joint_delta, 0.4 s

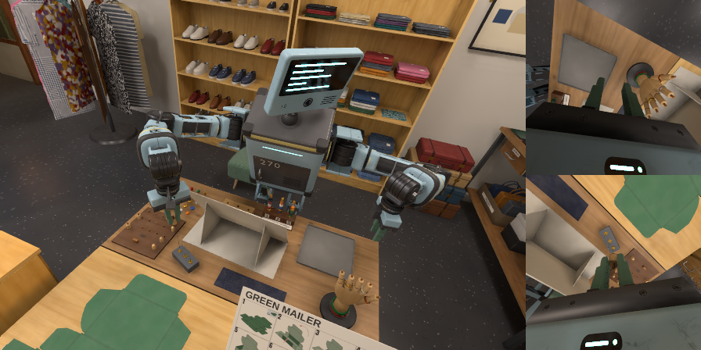R joints 134 40 -99 82 -76 94 -9, 572 -257 1067, 1 3 -100, 77 -63 -1, 15. L joints 123 79 -78 121 102 -105 -41, 384 392 1056, 1 0 -100, 99 11 1, 32. Torso joints 423. Base. Camera 1058 115 1703, -78 -16 -60, -27 96 10

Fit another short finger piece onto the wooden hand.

R501502500503500499501485 L500501500501501500500500 B501563590
